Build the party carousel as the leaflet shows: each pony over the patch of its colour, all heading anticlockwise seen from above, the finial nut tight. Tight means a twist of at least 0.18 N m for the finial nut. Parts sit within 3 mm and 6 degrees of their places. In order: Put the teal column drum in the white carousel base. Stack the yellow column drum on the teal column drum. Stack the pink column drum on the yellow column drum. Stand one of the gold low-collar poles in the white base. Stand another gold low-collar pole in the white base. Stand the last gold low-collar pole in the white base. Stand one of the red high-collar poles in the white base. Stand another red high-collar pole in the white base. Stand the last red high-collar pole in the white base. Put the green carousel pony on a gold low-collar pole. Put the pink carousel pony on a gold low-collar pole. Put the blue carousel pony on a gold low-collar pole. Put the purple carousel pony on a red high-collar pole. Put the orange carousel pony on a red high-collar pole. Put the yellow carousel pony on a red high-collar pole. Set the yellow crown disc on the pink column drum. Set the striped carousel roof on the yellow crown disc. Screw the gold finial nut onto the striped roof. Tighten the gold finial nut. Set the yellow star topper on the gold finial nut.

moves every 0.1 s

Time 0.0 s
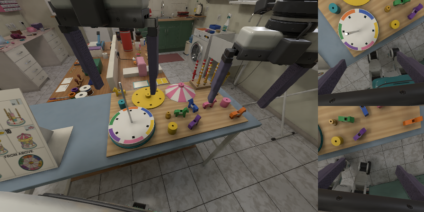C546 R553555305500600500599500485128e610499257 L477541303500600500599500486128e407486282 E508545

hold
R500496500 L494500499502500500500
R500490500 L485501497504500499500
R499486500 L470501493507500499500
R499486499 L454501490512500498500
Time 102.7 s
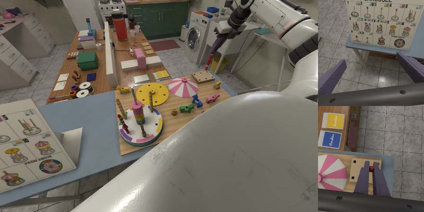C552 R578577414491592538597499526009e602533319 L389540200461576551579500561128e414551125 E463552

R462491452499506501500
R458494448499506501500
R456496446499507501500
R456498446498507501500
R456499446498507501500
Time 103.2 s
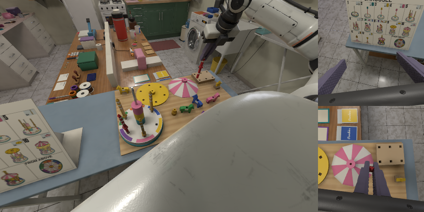C552 R555574386495592540599500513009e611534310 L389540200461576551579500561128e414551125 E463552

R456500446498506500500
R456501446498506500500
R456502447498507501500
R456502447499507501500e478494523
R457502447499507500500e471489528 Le503500498
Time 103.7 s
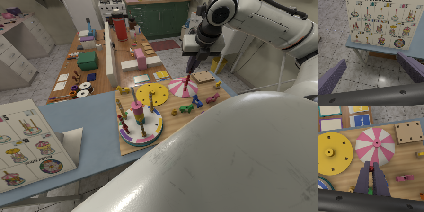C552 R532575358500591540600500500009e605534317 L389540200461576551579500561128e414551124 E463552

R457502447498506500500e462486532
R458502449498506500500e452485534
R458504449498507500500e444483534
R459505449499507500500e437477530
R460505450499506500500e433465520
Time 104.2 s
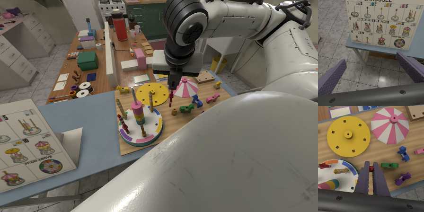C552 R510576330505591540599500487009e578524334 L389540200461576551579500561128e414551124 E463552

R461507452498506500500e432457509
R464510455498506500500e433459500
R472512464499504500500e446470496
R484513479499502501500e468488496
R493511490498501501500
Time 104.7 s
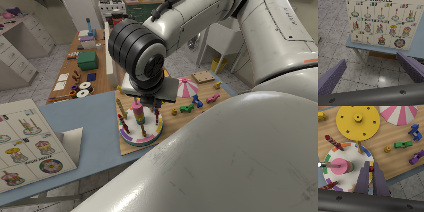C552 R496581313508592539598500480009e547506335 L389540200461576551579500561128e414551124 E463552

hold
hold
hold
hold
R499501501
R499502501
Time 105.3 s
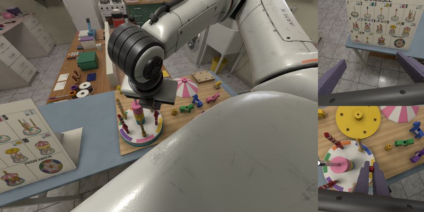C552 R495582313508592538598500480009e546507335 L389539200461576551580500561128e414551124 E463552

R499504500501500499500
R500505500
R500506500500500500500
R500506500
R500506500
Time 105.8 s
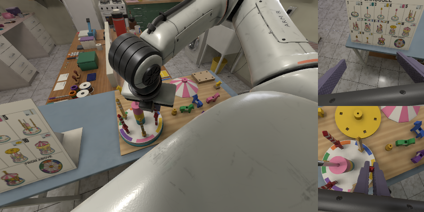C552 R495584313508592538598500479009e545508336 L389539200461576551579500561128e414551124 E463552

R500506500
R500506499
R500505499
R500505500
R500506500
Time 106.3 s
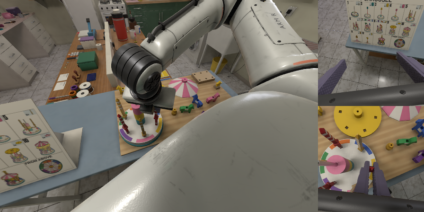C552 R495587313508592538598500480009e544510336 L389539200461576551579500561128e414551124 E463552

R500506500
R500505500
hold
hold
R500500500500500500517
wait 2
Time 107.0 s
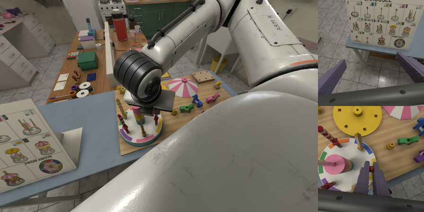C552 R495589313508592538598500480009e543511336 L389539200461576551579500561128e414551124 E463552

hold
hold
hold
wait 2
R500491500
R500479501
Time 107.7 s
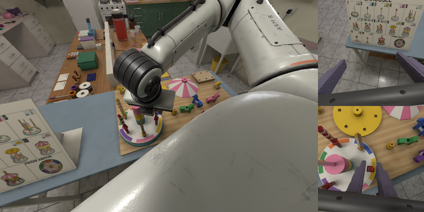C552 R495588313508592538598500480026e544510336 L389539200461576551579500561128e414551124 E463552

R501463504499497500500
R503453507498492500512
R506460514497485501500
R509475521495479500500
R511495526494473499500e553520497
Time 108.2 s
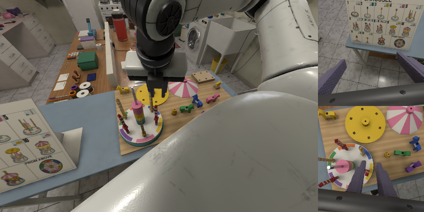C552 R498569319500594534600500500028e562508334 L389540200461576551580500561128e414551124 E463552

R513510529493469499500
R516518528493468498500
R519521525494467497500
R522522520494467496500
R525523515494467495500
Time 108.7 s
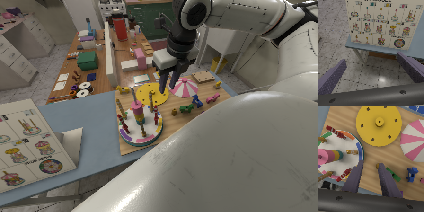C552 R507578332488598517582500557038e589524329 L389540200461576551580500561128e414551124 E463552

R529523510495467495500
R532522506496467494500
R536522502497467494500
R538524500497467493500
R537528499498468493500
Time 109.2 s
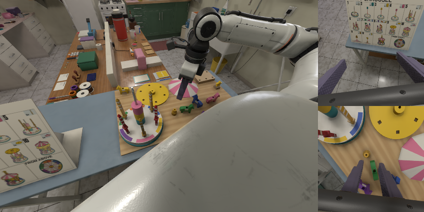C552 R525591335493600502534500594038e603533319 L389540200461576551580500561128e414551124 E463552

R533531500499471493500
R522528500500481495500
R511521500500491497500
R504512500
hold
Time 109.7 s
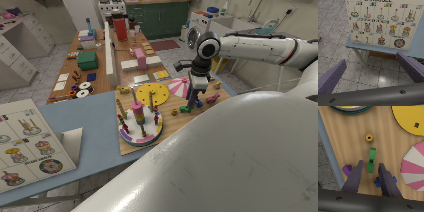C552 R535603335500600500505500600038e607535314 L389540200461576551579500561128e414551124 E463552

hold
hold
R500505500
R500513500
R500523500
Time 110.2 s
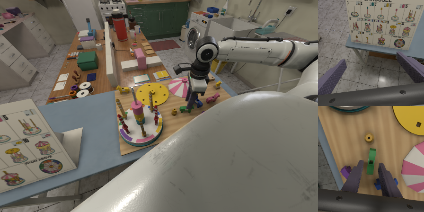C552 R535607335500600500505500600038e607536314 L389540200461576551579500561128e414551124 E463552

R500528500
R500524500
R500515500
R500507500
hold
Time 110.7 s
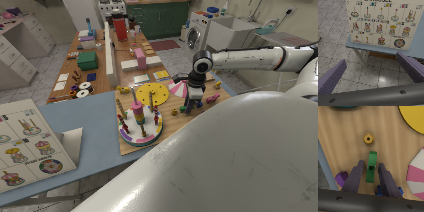C552 R535616335500600500505500600038e606536315 L389540200461576551580500561128e414551124 E463552

hold
R500500500500500500462
hold
hold
hold
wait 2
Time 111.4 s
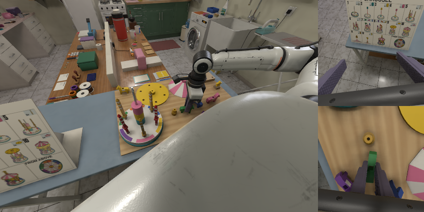C552 R535616335500600500505500600017e606536315 L389540200461576551579500561128e414551124 E463552

hold
hold
R500490500
R499478501
R495462501500503500500
R489449501500507500500
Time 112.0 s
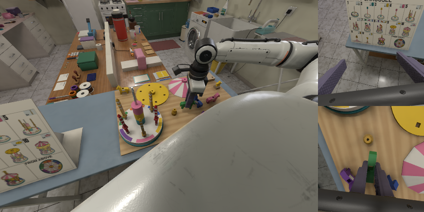C552 R534604336500600500508500600017e607536315 L389540200461576551579500561128e414551124 E463552

R478443503500513500500e481488518
R467445505499519500500e469480528 Le498501501
R456452507499525499500
R449459508500530499500
R445466505500532500500
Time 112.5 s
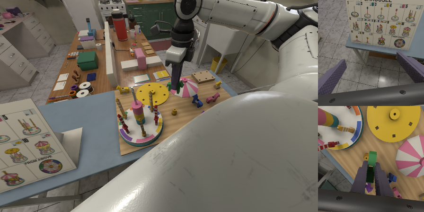C552 R512578339501600500550500587017e588525329 L389539200461576551579500561128e414551125 E463552

R444470502500533501500
R444472497500534501500
R446472492501534501500
R448472485501533501500e450472502
R449472480500533501500e451471497
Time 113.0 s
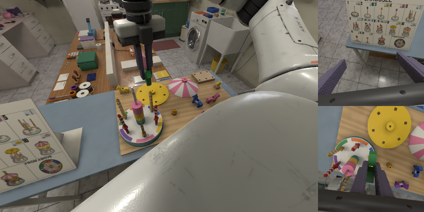C552 R483562334501600500591499541017e559511336 L389539200461576551579500561128e414551125 E463552

R450474475500534501500e451474493
R451479472500533501500e452477489
R456493473500530501500
R463509476500526501500
R474529483500519501500
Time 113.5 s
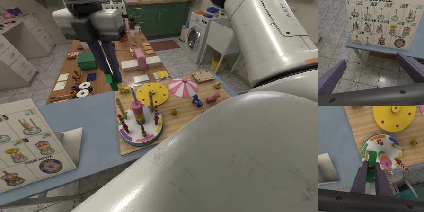C552 R460559320500600500599500487017e534501331 L389539200461576551579500561128e414551125 E463552

R484541490500511501500
R493538495500505501500
R498526499500502500500
R500513500
hold
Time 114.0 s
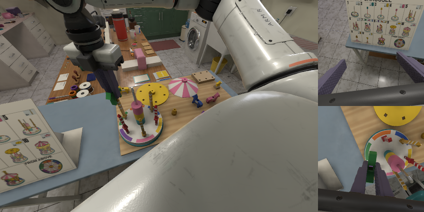C552 R457573318500600500598500480017e530507333 L389539200461576551579500561128e414551125 E463552

hold
hold
R501501501
R501502501499500501500
R501504501e504500501
R501505500e501499500
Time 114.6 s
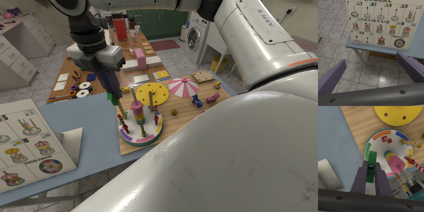C552 R457574319499600499598500480017e531507333 L389539200461576551579500561128e414551124 E463552

R500505500
R500506500
R500506500
R500506500
R500505500
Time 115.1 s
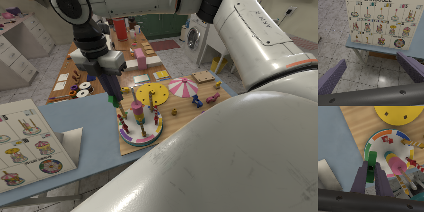C552 R457578319499600499598500480017e531509333 L389540200461576551579500561128e414551124 E463552

R500504500
hold
R500501500
hold
hold
R500505500
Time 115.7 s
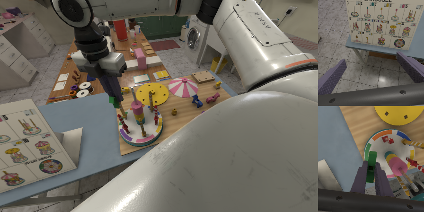C552 R457579319499600499598501480017e531509334 L389540200461576551579500561128e414551125 E463552

R500511500
R500520500
R500528500
R500534500
R500537500e497513503
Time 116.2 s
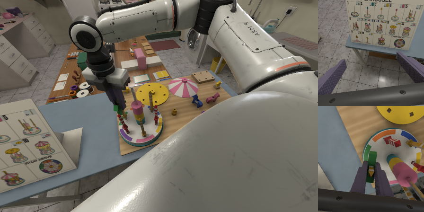C552 R457593319500600499598500480017e530515335 L389540200461576551579500561128e414551124 E463552

R500535500
R500530500
R500522500
R500514500
hold
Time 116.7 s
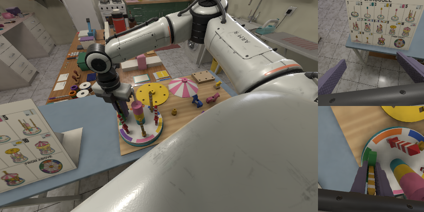C552 R457605319499600499598500480017e529521336 L389540200461576551580500561128e414551125 E463552

hold
hold
R500502500500500500514
hold
hold
hold
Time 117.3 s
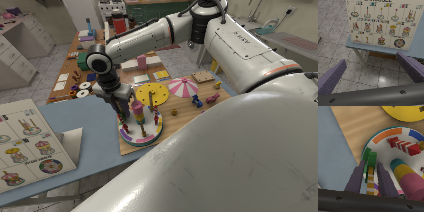C552 R457606319499600499598500480031e529521336 L389540200461576551579500561128e414551124 E463552

hold
R500499500
hold
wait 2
R500490500
R500477501
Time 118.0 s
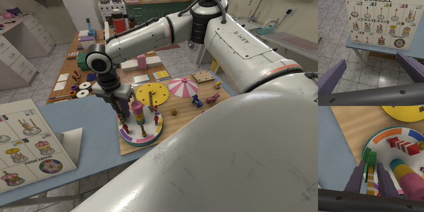C552 R457604319499600499598501480031e529520336 L389540200461576551579500561128e414551124 E463552

R501460501
R502447502500499500500e506475495
R503438503500498500500e508471493
R506435506500497499500e509474493
R510435510499494499500e511476493
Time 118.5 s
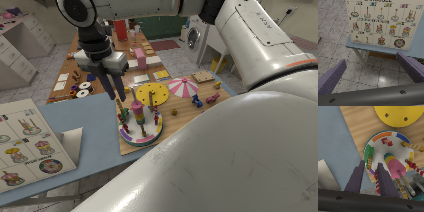C552 R459575320499600499598501482031e533508334 L389540200461576551579500561128e414551125 E463552

R515437514500491499507e513477493
R522444521500487500500e518483495
R529455528500483500500
R537474537500478499500
R543493542500474499500
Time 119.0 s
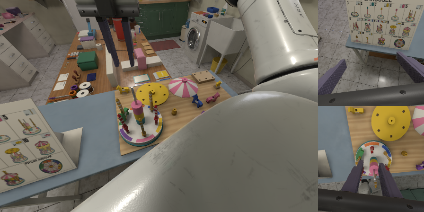C552 R472548333499600499599501511038e545501333 L389539200461576551580500561128e414551125 E463552

R546511543500473499500e539518508
R548522542501473499500e541520506
R549528538501472500500e542523503
R551529533501471500500e542525500
R554529528501471499500e544523495
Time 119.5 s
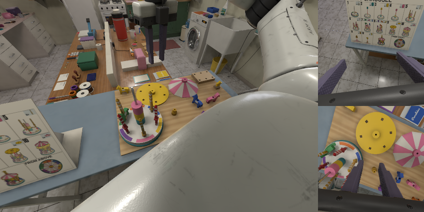C552 R498559355499600499581501559038e568514335 L389539200461576551580500561128e414551124 E463552

R556529522501471499500
R559530515500471500500
R560529509500471500500
R560529503501471500500
R560528497501471499500
